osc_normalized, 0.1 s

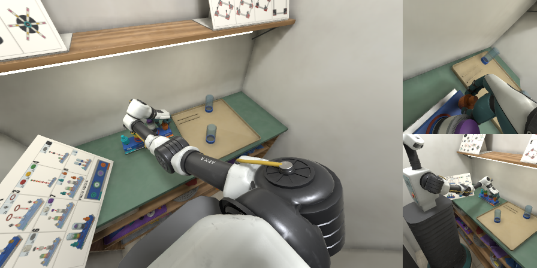R 631 -220 80, 0 0 -100, 16 -99 0, 27, tips 16 25 124, 24 66 126, 6 68 125, -10 43 56, -22 42 51. Base. Head -38 50. Camera 61 -50 669, 49 -39 -77, -62 -79 1

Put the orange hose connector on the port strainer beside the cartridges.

[0.000, 0.000, 0.000, 0.002, 0.005, 0.007, 0.75, -0.004, -0.030, 0.009, 0.005, 0.020, 0.007, 0.001, 0.020, 0.009, 0.000, 0.000, 0.000, 0.000, 0.000, 0.000, 0.000, 0.000, 0.000, 0.000, 0.000]
